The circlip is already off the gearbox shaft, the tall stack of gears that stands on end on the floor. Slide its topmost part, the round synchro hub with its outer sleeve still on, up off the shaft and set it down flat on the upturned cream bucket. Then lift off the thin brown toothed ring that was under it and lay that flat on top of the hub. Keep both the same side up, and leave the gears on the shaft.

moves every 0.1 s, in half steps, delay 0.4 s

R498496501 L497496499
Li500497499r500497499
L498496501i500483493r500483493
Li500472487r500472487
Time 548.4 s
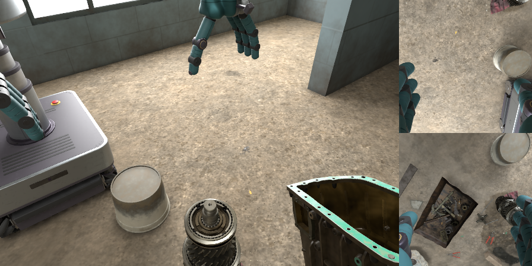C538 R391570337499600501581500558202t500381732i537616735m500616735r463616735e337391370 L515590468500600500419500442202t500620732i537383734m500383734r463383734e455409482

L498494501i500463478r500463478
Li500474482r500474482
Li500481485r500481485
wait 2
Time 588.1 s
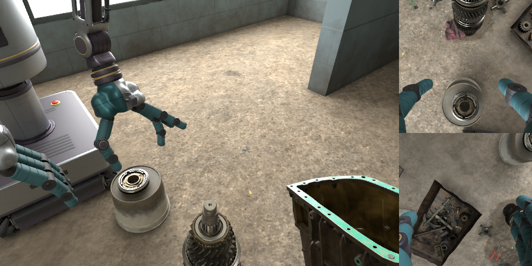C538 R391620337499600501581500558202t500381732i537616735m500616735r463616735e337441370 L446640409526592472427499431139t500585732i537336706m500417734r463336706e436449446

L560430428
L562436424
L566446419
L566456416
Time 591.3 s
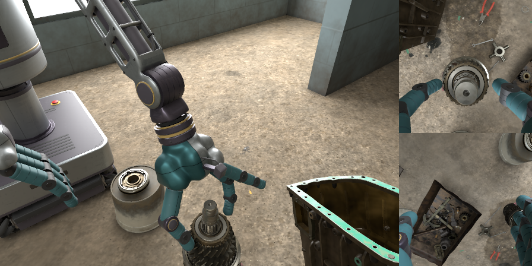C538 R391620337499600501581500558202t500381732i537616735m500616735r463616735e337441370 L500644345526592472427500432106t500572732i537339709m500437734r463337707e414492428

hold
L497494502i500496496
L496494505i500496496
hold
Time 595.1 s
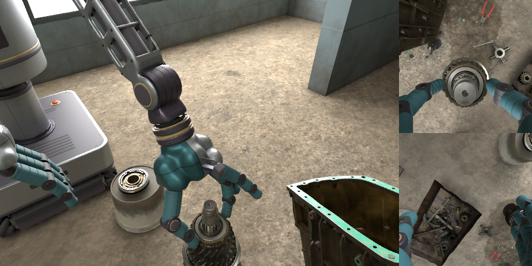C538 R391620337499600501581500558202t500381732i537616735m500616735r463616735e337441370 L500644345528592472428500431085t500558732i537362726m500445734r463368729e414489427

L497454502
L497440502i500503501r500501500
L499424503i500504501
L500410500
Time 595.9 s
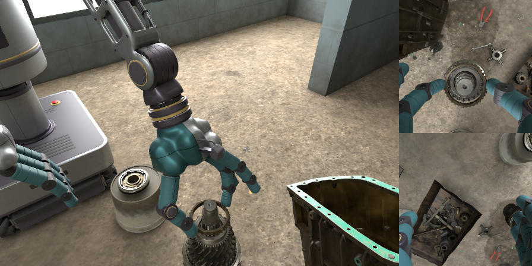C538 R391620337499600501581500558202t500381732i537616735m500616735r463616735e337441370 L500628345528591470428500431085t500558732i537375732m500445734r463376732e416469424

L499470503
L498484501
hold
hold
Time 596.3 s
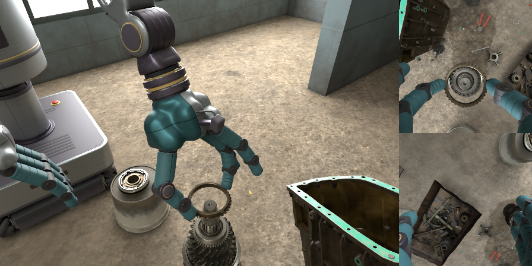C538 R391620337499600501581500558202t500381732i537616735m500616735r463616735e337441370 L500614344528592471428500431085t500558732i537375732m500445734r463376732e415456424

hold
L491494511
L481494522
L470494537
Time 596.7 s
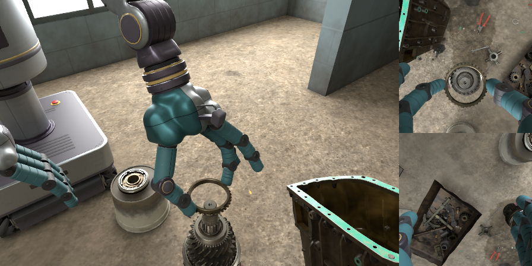C538 R391620337499600501581500558202t500381732i537616735m500616735r463616735e337441370 L500613344527592471428500431085t500558732i537375732m500445734r463376732e415455423

L461492549
L446494566
L436496577
L429500587502500503500
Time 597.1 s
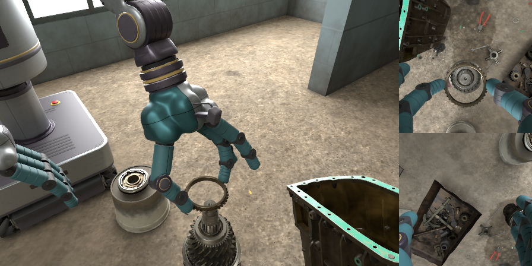C538 R391620337499600501581500558202t500381732i537616735m500616735r463616735e337441370 L497613348528592471428500431085t500558732i537375732m500445734r463376732e416450424

L427502588
L427510588
L429520587
L431532588e528504527
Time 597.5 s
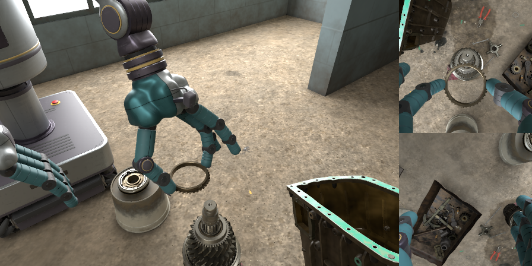C538 R391620337499600501581500558202t500381732i537616735m500616735r463616735e337441370 L484612363529591471428501431085t500558732i537375732m500445734r463376732e419437430

L434540584e527516522
L434546581
L435552578
L435558576
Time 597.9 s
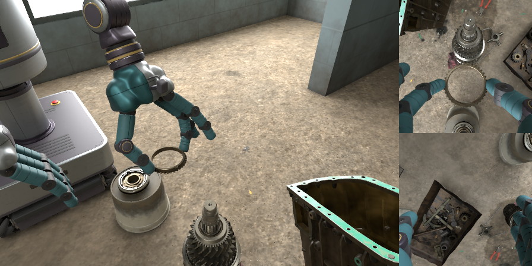C538 R391620337499600501581500558202t500381732i537616735m500616735r463616735e337441370 L470616381529591471428501431085t500558732i537375732m500445734r463376732e425431437

L439562573
L439564573
L440562572499502503500
L439564573e520576515
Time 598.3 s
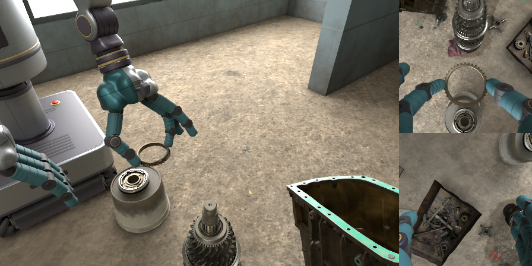C538 R391620337499600501581500558202t500381732i537616735m500616735r463616735e337441370 L457627396528592471428501431085t500558732i537375732m500445734r463376732e431438442

L443564573e517576515
Re502510499 L440566572501500502500e515582514
L444566570
L444574567
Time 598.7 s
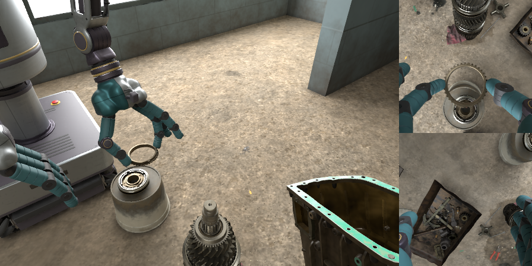C538 R391620337499600501581500558202t500381732i537616735m500616735r463616735e337441370 L445641411527592471427500432085t500558732i537375732m500445734r463376732e436451446

L450578561
L456582552
L464582544
L474576532e486588512
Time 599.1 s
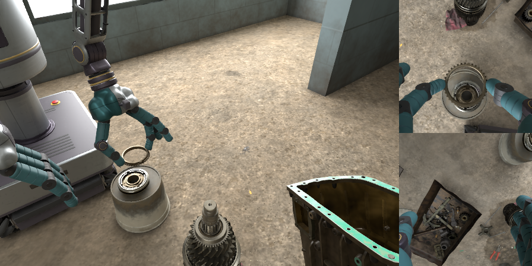C538 R391620337499600501581500558202t500381732i537616735m500616735r463616735e338441370 L433656425527592472427500432085t500558732i537375732m500445734r463376732e439468450

L483564521e485568506
L491546508
L496530505
L498512501
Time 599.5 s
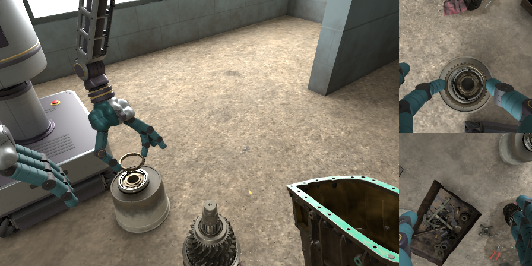C538 R391620337499600501581500558202t500381732i537616735m500616735r463616735e337441370 L426674434527592471427500432085t500558732i537375732m500445734r463376732e438488454

hold
hold
hold
hold
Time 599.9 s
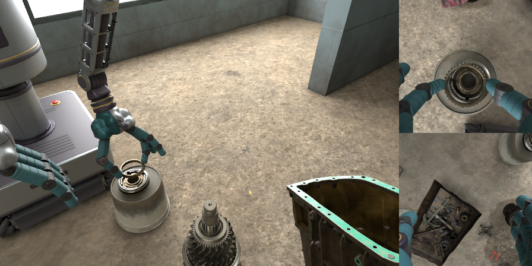C538 R391620337499600501581500558202t500381732i537616735m500616735r463616735e338441370 L425682435527592471427500432085t500558732i537375732m500445734r463376732e436496455

hold
L500498500
hold
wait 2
L497504495
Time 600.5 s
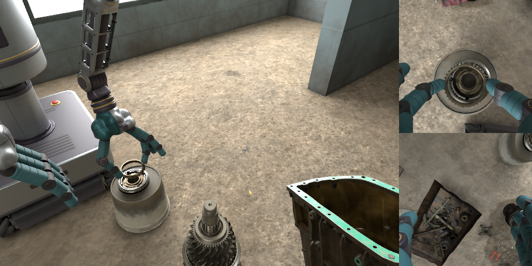C538 R391620337499600501581500558202t500381732i537616735m500616735r463616735e337441370 L425682435527592472427500432085t500558732i537375732m500445734r463376732e436496455

L492514491
L490526490
L490530492
L497526495
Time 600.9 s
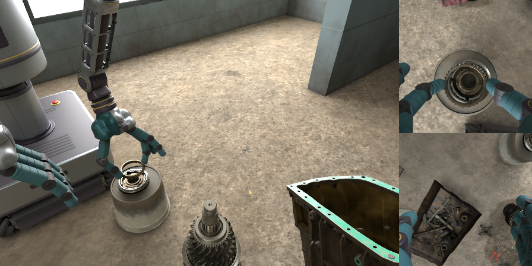C538 R391620337499600501581500558202t500381732i537616735m500616735r463616735e337441370 L425682435527592472427500432085t500558732i537375732m500445734r463376732e436496455

L496518501
L500510500
L498508501
hold
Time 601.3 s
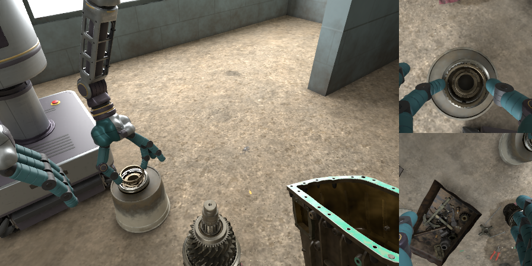C538 R391620337499600501581500558202t500381732i537616735m500616735r463616735e338441370 L423689433527592472427500432085t500558732i537375732m500445734r463376732e433502454

hold
hold
Lt500480497i500501500m500530494
Lt500493499i500501500m500510499
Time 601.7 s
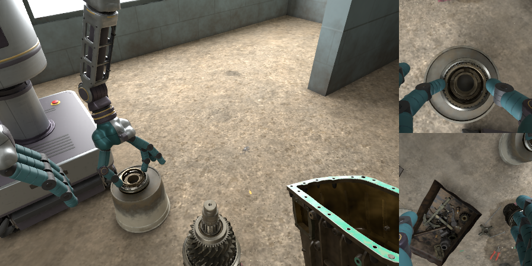C538 R391620337499600501581500558202t500381732i537616735m500616735r463616735e337441370 L423691433527592472427500432085t500558732i537375732m500445734r463376732e433505455

L500496500t500501500i500499500m500499500
L500496500t500501500i500499500m500499500
Lt500501500m500499500
Lt500503500i500493497m500497500r500493497
Lt500508500i500480489m500491500r500478489
L500494500t500514500i500478487m500486500r500473485
L500484500t500517500i500479486m500483500r500475484
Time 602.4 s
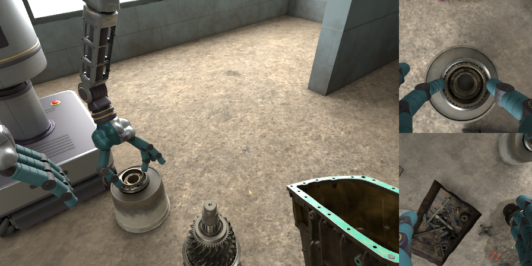C538 R391620337499600501581500558202t500381732i537616735m500616735r463616735e337441370 L423691433527592472427500432088t500560732i537375732m500444734r463376732e433505455

L499470498t500519500i500483488m500482500r500482487
L497452499t500519500i500487491m500482500r500489491e507460486
L500434500t500513500i500491493r500494494
L500412500i500494495r500496497
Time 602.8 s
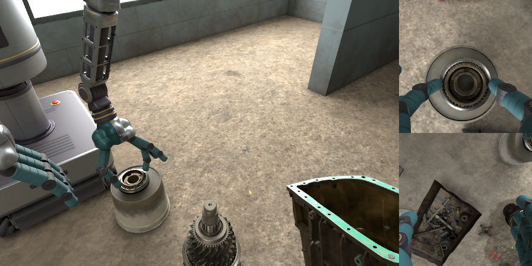C538 R391620337499600501581500558202t500381732i537616735m500616735r463616735e338441370 L423691433527592472427500431108t500569732i537355721m500433734r463352720e433504455

L500398500
L500394500e517406486
L502404499
L499428498
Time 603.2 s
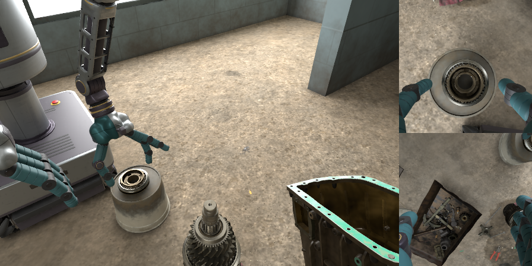C538 R391620337499600501581500558202t500381732i537616735m500616735r463616735e337441370 L423680433527592472427500431147t500589732i537339709m500413734r463338708e436493453

L500452500
L500476500
hold
L499496498
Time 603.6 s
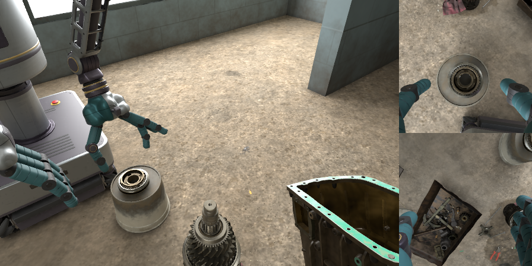C538 R391620337499600501581500558202t500381732i537616735m500616735r463616735e337441370 L423660433527592472427500431149t500590732i537336707m500412734r463336707e439475451

hold
hold
hold
hold
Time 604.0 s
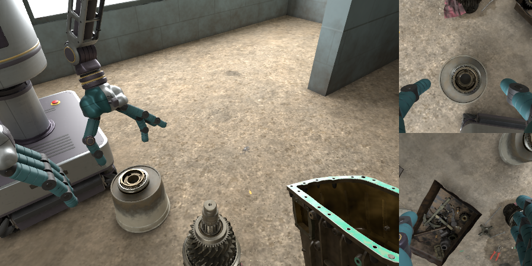C538 R391620337499600501581500558202t500381732i537616735m500616735r463616735e337441370 L423657433527592472427500432149t500590732i537336707m500412734r463336707e439472451

hold
hold
hold
hold
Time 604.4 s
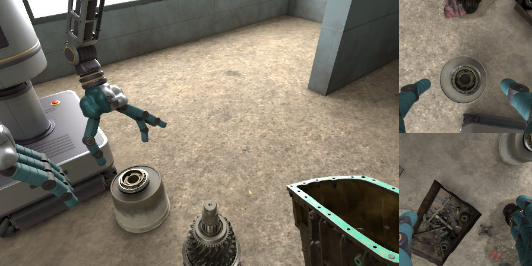C538 R391620337499600501581500558202t500381732i537616735m500616735r463616735e337441370 L423656433527592472427500432149t500590732i537336707m500412734r463336707e439472451

hold
hold
hold
hold
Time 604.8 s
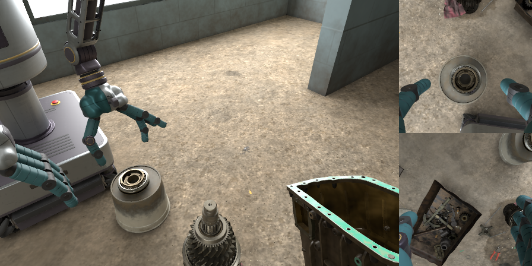C538 R391620337499600501581500558202t500381732i537616735m500616735r463616735e337441370 L423656433527592472427500432149t500590732i537336707m500412734r463336707e439472451

done
